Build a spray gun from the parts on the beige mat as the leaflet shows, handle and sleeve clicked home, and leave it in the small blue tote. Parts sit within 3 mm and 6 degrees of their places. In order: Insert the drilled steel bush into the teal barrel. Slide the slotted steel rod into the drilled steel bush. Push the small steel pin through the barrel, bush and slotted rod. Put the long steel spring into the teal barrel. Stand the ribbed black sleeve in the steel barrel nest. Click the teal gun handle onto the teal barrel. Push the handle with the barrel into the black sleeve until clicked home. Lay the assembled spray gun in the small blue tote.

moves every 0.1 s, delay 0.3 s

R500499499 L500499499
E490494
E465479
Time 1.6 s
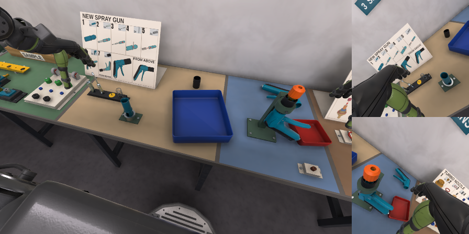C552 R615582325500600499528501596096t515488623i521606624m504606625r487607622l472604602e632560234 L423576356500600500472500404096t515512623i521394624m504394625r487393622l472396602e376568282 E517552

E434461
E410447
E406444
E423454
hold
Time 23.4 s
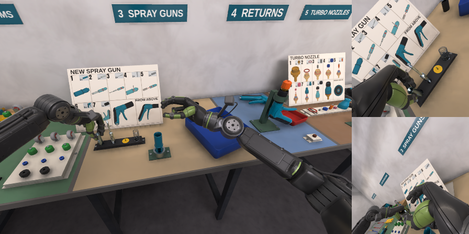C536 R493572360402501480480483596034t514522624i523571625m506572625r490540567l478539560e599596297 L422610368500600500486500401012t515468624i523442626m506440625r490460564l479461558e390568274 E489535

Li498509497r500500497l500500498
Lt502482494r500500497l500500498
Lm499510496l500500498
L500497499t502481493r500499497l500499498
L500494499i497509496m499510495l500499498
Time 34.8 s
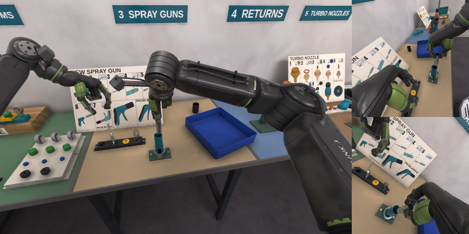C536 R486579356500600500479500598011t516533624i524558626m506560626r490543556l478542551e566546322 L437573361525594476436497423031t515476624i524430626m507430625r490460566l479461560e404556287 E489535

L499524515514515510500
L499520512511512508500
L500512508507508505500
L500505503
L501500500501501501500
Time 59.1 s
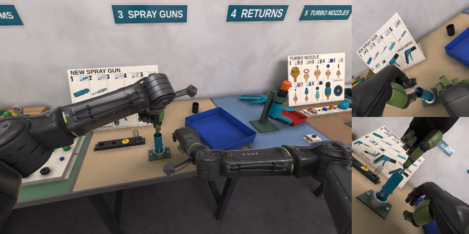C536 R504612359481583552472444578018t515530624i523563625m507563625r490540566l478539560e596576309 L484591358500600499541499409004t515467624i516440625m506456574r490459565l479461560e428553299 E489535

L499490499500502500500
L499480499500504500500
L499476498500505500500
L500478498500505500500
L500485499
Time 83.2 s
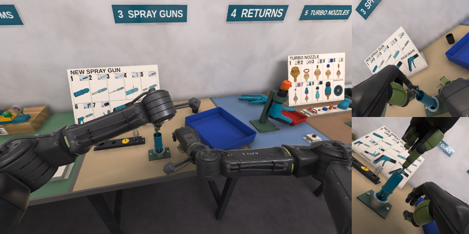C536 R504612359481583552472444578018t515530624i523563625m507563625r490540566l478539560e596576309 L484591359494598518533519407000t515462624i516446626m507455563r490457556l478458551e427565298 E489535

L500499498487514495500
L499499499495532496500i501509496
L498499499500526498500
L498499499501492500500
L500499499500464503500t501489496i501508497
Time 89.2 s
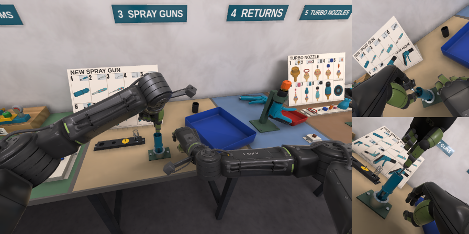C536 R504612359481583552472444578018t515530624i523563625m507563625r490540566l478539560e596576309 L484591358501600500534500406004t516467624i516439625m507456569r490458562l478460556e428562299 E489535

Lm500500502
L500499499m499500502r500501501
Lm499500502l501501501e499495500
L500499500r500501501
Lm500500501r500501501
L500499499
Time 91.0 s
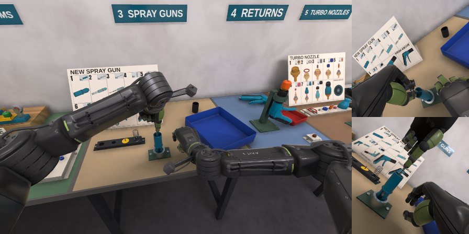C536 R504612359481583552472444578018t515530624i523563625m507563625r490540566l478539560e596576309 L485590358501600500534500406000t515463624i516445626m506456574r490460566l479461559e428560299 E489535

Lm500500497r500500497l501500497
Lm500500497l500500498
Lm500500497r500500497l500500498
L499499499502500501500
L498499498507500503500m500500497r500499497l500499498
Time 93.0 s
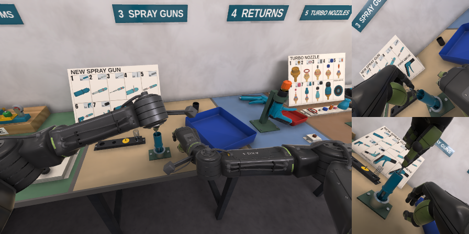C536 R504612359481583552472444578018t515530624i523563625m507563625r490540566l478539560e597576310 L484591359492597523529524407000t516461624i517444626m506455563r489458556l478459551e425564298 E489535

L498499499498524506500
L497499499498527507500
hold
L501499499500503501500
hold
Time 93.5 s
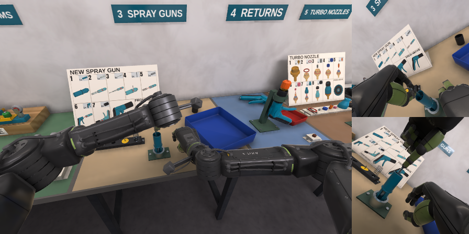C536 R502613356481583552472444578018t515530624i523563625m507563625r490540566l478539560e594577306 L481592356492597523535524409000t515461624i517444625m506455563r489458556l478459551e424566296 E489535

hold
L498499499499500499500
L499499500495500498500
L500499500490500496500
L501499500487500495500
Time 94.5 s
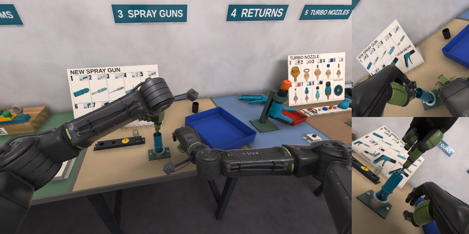C536 R504612359481583552472444578018t515530624i523563625m507563625r490540566l478539560e596576309 L484591358500600501534501406000t516462624i517445625m506455563r489458556l478459551e429564299 E489535

L500499499491483499500t501491498i500506498
L500499498495466504500t501494498i500502499m500500501r500500501l501500501
L501499498498470505500t501493498i500503499m500501503r500501502
L500499498500485503500t502492497i501505498l501501502
Lt500495498i501505498l500500501
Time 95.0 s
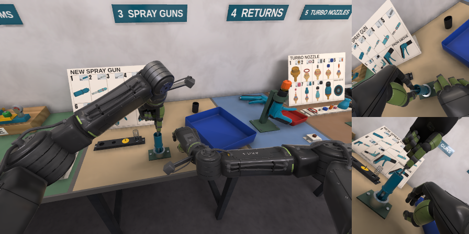C536 R504612359481583552472444578018t515530624i523563625m507563625r490540566l478539560e596576309 L485591358506598483556482419000t515464625i516446625m506455563r490457556l478459551e440561301 E489535

Lt500495498i501506498m500499499r500500499
Lt499499501i500501501m500500509r500502508l500502507
Ll501502507
Lt499498501i500502500
Lt500499499m500500502
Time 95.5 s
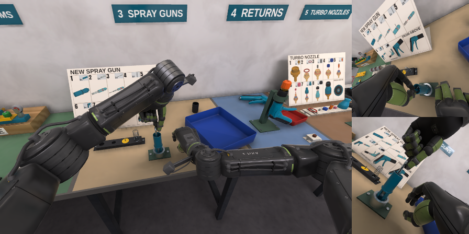C536 R503612359481583552472444578018t515530624i523563625m507563625r490540566l478539560e596576309 L485591358506598483566484427000t516460623i517448625m506456567r490459559l478460554e443560301 E489535

Lt500494498i501507498m500500499r500500499l500500499
Lt501491497i502510497m500500497r500500498l500500498
Lt500495498i501506498m500500498
Lt500502500i499497500m500500501r500499500l501500500
Lt500507500i498490500r500500502l500500501
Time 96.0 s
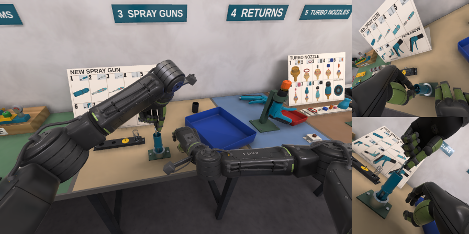C536 R504612359481583552472444578018t515530624i523563625m507563625r490540566l478539560e596576309 L485591358506598483566484427000t515460624i517449626m506456573r490460565l478461559e443560301 E489535

Lt500506500i498488500m500500502
Lt500505500l500500501
hold
hold
hold
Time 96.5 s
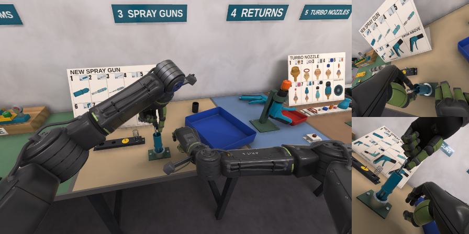C536 R504612359481583552472444578018t515530624i523563625m507563625r490540566l478539560e596576309 L485591358506598483566484427003t515467624i516440625m506456574r490460566l478461559e443560301 E489535

hold
L499498499503507500500e489496499
L499498499507514501500e478489499
L498497498508517501500e474485497
L498497498508517501500e475485496
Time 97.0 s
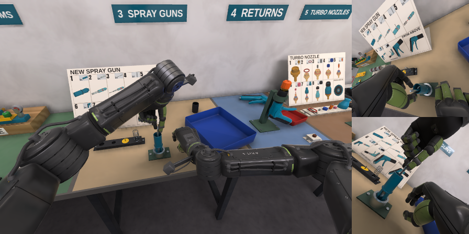C536 R504612359481583552472444578018t515530624i523563625m507563625r490540566l478539560e596576309 L485591358505599485563485424005t515468624i515439625m506456574r490460566l478461560e441560301 E489535

L498498499508517501500
L498499498507516501500
L499499498504510500500
hold
hold
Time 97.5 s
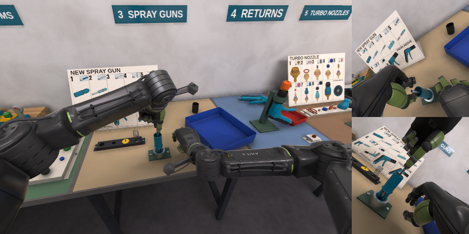C536 R504612359481583552472444578018t515530624i523563625m507563625r490540566l478539560e596576309 L485591358500600498537499407005t515468624i515439625m506456574r490460566l478461560e428556299 E489535

L501499499
L501499498
hold
hold
hold
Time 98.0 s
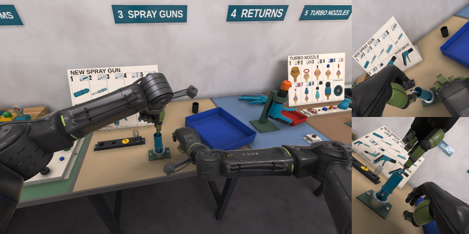C536 R504612359481583552472444578018t515530624i523563625m507563625r490540566l478539560e596576309 L485591358500600499534499406005t515468624i515439625m506456574r490460566l478461560e428556298 E489535

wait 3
Lt500495500i500504500
hold
Lt500495500
Lt500495500i501504500
Lt500496500i501504500
Lt500499500i500501500
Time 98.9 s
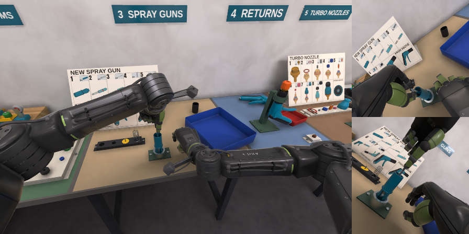C536 R504612359481583552472444578018t515530624i523563625m507563625r490540566l478539560e596576309 L485591358500600499534499406000t515463624i516442625m506456574r490460566l478461560e428556298 E489535

L499499498t500496498i500504498m500500499r500500499l501500499
Lt501491496i501508496m500500497r500500497l501500497
Lt501490496i501509496
Li501508497m500500497r500500497l501500497
Lm500500497r500500497l501500497
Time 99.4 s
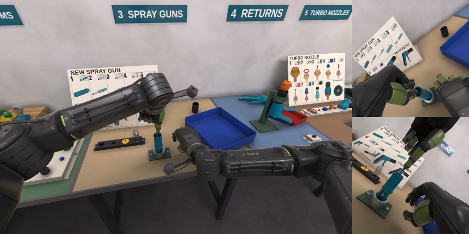C536 R504612359481583552472444578018t515530624i523563625m507563625r490540566l478539560e596576309 L485591358500600499534499406000t515461624i516444625m506456573r490460565l479461558e427556298 E489535

Lm500500497
Lm500500497r500500497l500500498
Lt501496499i501504499m500500499r500500499
Lt500501500i500501500m500500502r500500501l500500501
Lt500502500i500498500m500500502
Lt500502500i500498500
hold
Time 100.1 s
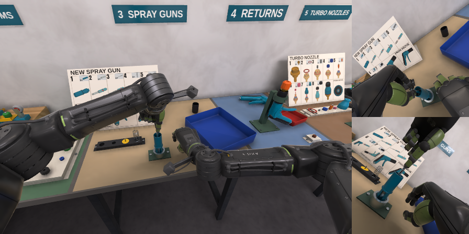C536 R504612359481583552472444578018t515530624i523563625m507563625r490540566l478539560e596576309 L485591358500600499534499406000t515461624i516443625m506456568r490461560l479461554e427556298 E489535

Lt500501500
Lt500503500m500500502r500500502l500500502
Li499499500
Lt500503500i499498500m500501503r500500502l500500503
Lm500500502r500500502
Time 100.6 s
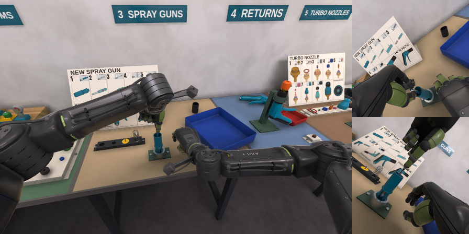C536 R504612359481583552472444578018t515530624i523563625m507563625r490540566l478539560e596576309 L485591358500600499534499406000t515464624i516441625m507456571r490461562l479461556e427556298 E489535

hold
Lm500500501l500500501
L498499499r500499501
hold
hold
hold
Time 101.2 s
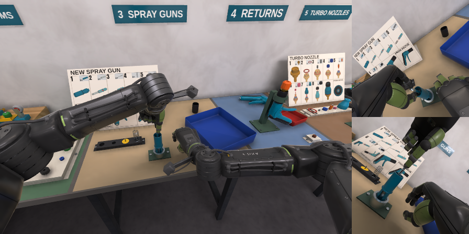C536 R504612359481583552472444578018t515530624i523563625m507563625r490540566l478539560e596576309 L485591358500600499534499406004t515467624i516439625m507456574r490461565l478461559e427556298 E489535

Lt500497500i500504500
hold
Lt500497500
Lt500497500i500504500
Lt500497500i500504500
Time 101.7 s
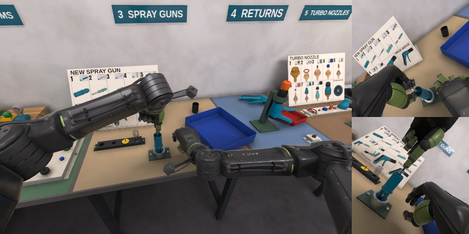C536 R504612359481583552472444578018t515530624i523563625m507563625r490540566l478539560e596576309 L485591358500600499534499406001t515465624i516442625m507456574r490460566l478461559e427556298 E489535

Lt500497500i501504500
Lt500497501i501504500
Lt500497500
Lt500496500
Lt500495498i500506498
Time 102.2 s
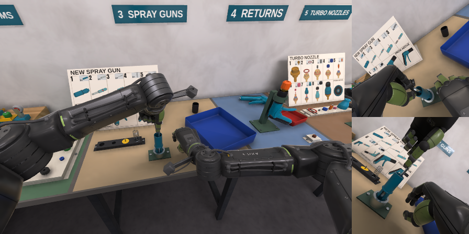C536 R504612359481583552472444578018t515530624i523563625m507563625r490540566l478539560e596576309 L485591358500600499534499406000t515461624i517447626m507456574r490460566l478461559e427556298 E489535

Lt501491497i501510497m500500497r500500497l501500498
Lt501490496i502512496
Lm500500497r500500497l501499497
Lm500500497r500500497
Lt501489496m500500497l500500498
Lt501489497m500500497r500500497l500500498
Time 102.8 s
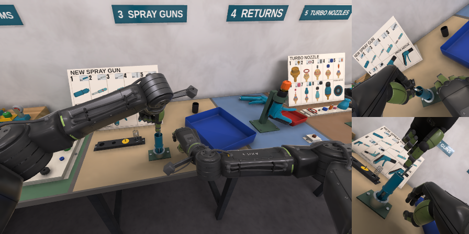C536 R504612359481583552472444578018t515530624i523563625m507563625r490540566l478539560e596576309 L485591358500600499534499406000t515459624i517449625m507456571r490460563l479461557e427556298 E489535

Lm500500497r500500497l500500498
Lm500500497
Lt501492497i500507497m500500499r499500500
Lt501500499i499498500m500500504r499500503l500500502
Lt501507499i499490500m500501507r500501504l500501504
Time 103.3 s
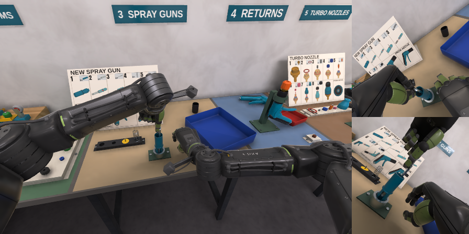C536 R504612359481583552472444578018t515530624i523563625m507563625r490540566l478539560e596576309 L485591358500600499534499406000t514460625i517450625m507456567r491460559l479460554e427556298 E489535

Lt501507500i499488501m500500506r500501504l500501503
Li499490500m500500504r500500502
Lr500500502l500500502
hold
Lr500500502
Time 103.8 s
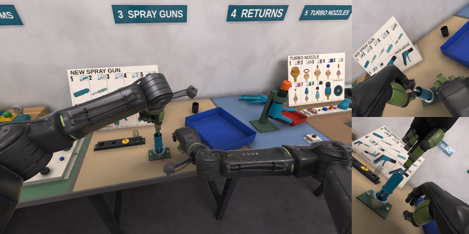C536 R504612359481583552472444578018t515530624i523563625m507563625r490540566l478539560e596576309 L485591358500600499534499406002t515466624i516441626m507457573r490461563l478461557e427556298 E489535

Lr500499501l501500501
Lr500499501
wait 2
L499498500
L499498501
L499499501
hold
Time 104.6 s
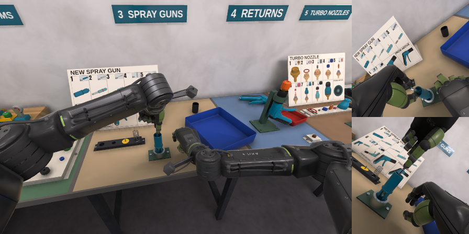C536 R504612359481583552472444578018t515530624i523563625m507563625r490540566l478539560e596576309 L485591358500600499534499406005t515468625i516438626m507457574r490460566l479461559e427556298 E489535

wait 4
L498499499
hold
hold
hold
L500498499
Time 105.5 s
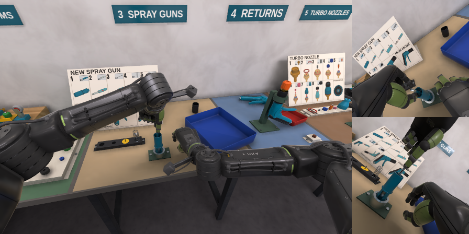C536 R504612359481583552472444578018t515530624i523563625m507563625r490540566l478539560e596576309 L484591358500600499534499406005t515468625i516438626m507457574r490460566l479461559e427556298 E489535

hold
hold
L500499498
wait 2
L499499499t500494500i501506500
hold
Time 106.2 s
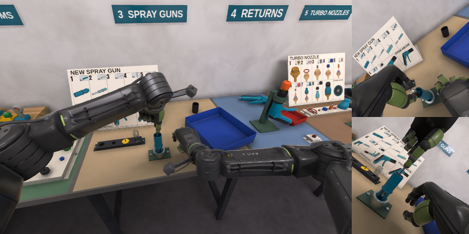C536 R504612359481583552472444578018t515530624i523563625m507563625r490540566l478539560e596576309 L485591358500600499534499406005t515468625i516438626m507457574r490460566l479461559e427556298 E489535

Lt500494500i501506500
Lt499494500i500506500
Lt500498499i500503499
Lt501494497i501507497m500500499r500500499l500500499
Lt502490495i502511495m500500497r500500497l500500497
Lt501489496l501500497
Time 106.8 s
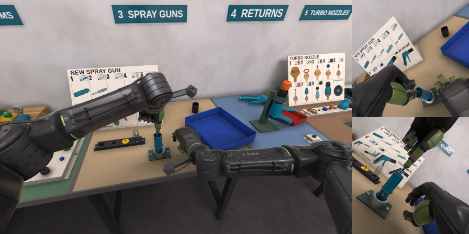C536 R504612359481583552472444578018t515530624i523563625m507563625r490540566l478539560e596576309 L485591358500600499534499406000t515462625i516444627m507457574r490460566l479461559e427556298 E489535

Lm500500497r500500497
Lm500500497r500500497l501499498
Lm500500497l500500498
Lm500500497r500500497l500500498
Lm500500497r500500497l500500498
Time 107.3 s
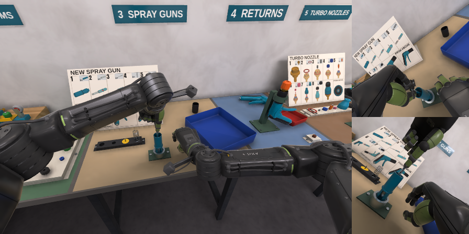C536 R504612359481583552472444578018t515530624i523563625m507563625r490540566l478539560e596576309 L484591358500600499534499406000t515462624i516445625m507457570r490460562l479461556e427556298 E489535

hold
L499499499496500498500m500500497r500499498l500499498
L499499500491500497500
L499500500488500496500
L499500500489499496500i501509497m500499498r499499499l500499499
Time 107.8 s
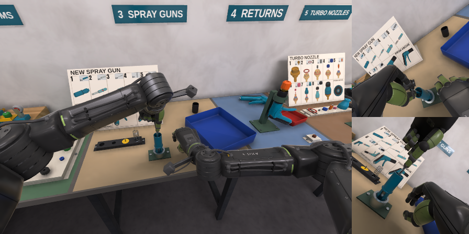C536 R504612359481583552472444578018t515530624i523563625m507563625r490540566l478539560e596576309 L484591358501600499534499406000t515462624i516445625m507456566r491460558l479460553e428556298 E489535

L500500499493489499500
L500499498496482502500
L500499498499496501500t502489497r500498499l500499499
L499499499501516497500
L497500499502526495500
